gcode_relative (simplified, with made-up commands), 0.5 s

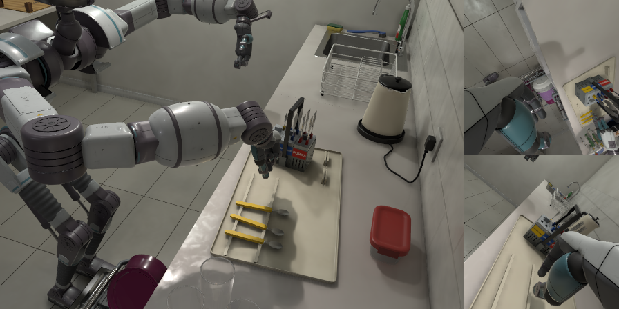R 834 -61 993, 18 4 -98, 13 99 6, 4, tips 21 41 153, 24 76 155, 8 54 93. L 588 413 1140, 16 -99 0, -1 0 100, 29, tips 22 -34 153, 30 -82 155, 6 -83 154. Base. Camera 1009 -1040 1699, -23 80 -56, 94 32 7

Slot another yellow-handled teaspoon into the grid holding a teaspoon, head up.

T1 G91 G1 X17.6 Y-63.5 Z-21.6 A0.3 B8.3 C2.2 S3.8
T2 G91 G1 X0.0 Y0.0 Z0.0 A0.0 B0.0 C0.0 S28.7
